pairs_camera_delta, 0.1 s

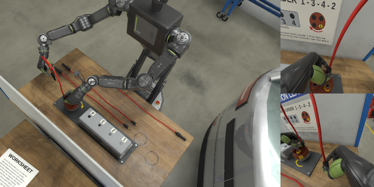R -567 -125 1438, 48 74 47, -55 68 -49, 3, tips 17 34 123, 17 59 124, 7 45 63, -10 43 56, -22 42 50. L -454 29 1356, -74 13 66, 31 -81 51, 4, tips 15 -34 124, 16 -61 124, 7 -45 63, -10 -43 56, -22 -41 51. Base. Camera 1369, 12 -49 -86

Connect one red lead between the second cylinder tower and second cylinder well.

R: position x=+0 y=+0 z=+0 grip=-3 thumb thumb_x=+4 thumb_y=+25 thumb_z=-11 index index_x=+4 index_y=-25 index_z=-12 middle middle_x=+0 middle_y=+0 middle_z=+0 ring ring_x=+0 ring_y=+0 ring_z=+0 little little_x=+0 little_y=+0 little_z=+0 | L: position x=+0 y=-1 z=-3 rotation rx=-0.1 ry=-0.1 rz=+0.2 grip=+1 thumb thumb_x=+1 thumb_y=+2 thumb_z=+0 index index_x=+0 index_y=-2 index_z=+0 middle middle_x=+0 middle_y=+0 middle_z=+0 ring ring_x=+0 ring_y=+0 ring_z=+0 little little_x=+0 little_y=+0 little_z=+0 | base forward=+0 left=+0 turn_left=+0.0
